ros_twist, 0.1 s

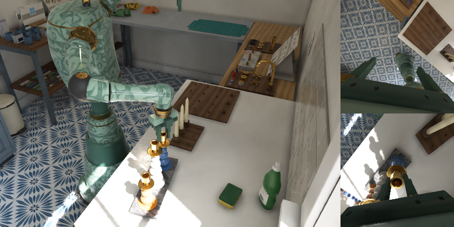R 386 -517 189, 0 0 -100, 81 59 0, 33. L 482 307 493, 1 0 -100, 0 -100 0, 110. Base. Camera 391 -1401 945, 2 81 -59, 100 -2 1

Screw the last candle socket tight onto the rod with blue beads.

right_twist: {linear: {x: -0.003, y: -0.003, z: 0.000}, angular: {x: 0.00, y: 0.00, z: -2.07}}
right_gripper: {position: 0.025}
left_twist: {linear: {x: 0.000, y: 0.000, z: 0.000}, angular: {x: 0.00, y: 0.00, z: 0.00}}
left_gripper: {position: 0.110}
cmd_vel: {linear: {x: 0.000, y: 0.000}, angular: {z: 0.00}}
